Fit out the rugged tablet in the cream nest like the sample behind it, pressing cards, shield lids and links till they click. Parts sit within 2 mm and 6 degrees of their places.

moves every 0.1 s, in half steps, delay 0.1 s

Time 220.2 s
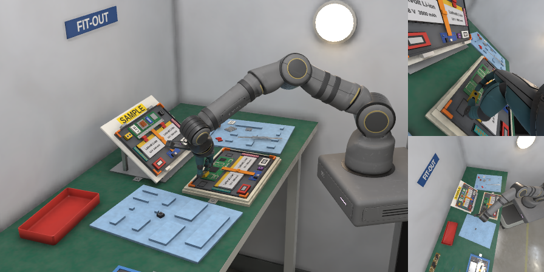C525 R495683583494600503541500591012t514522591i514555592m505537553e557607587

R493512486
R495506493
R498504498500502500500
hold
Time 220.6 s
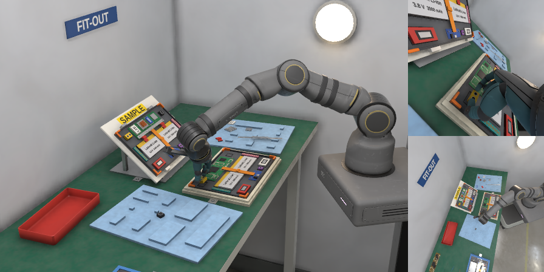C525 R493685580494600503542500591012t514522591i514555592m505537553e555610584

R500500500
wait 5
R502500502
hold
hold
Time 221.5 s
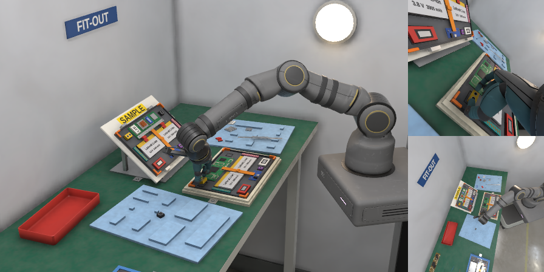C525 R493685580494600503543500591012t514522591i514555592m505537553e554611584

R500498502
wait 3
R500500500504498511500
R502500498511494525500
R502500498513494527500
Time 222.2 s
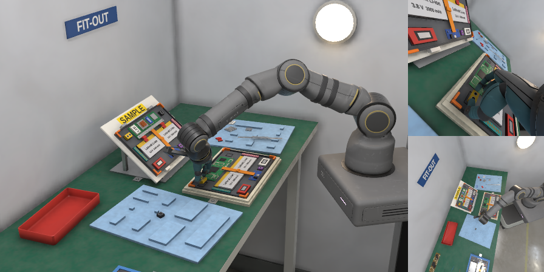C525 R493685580490599504542500591012t514522591i514555592m505537553e555610584

R502500498510496522500
R500504500
R500508502
R500510502
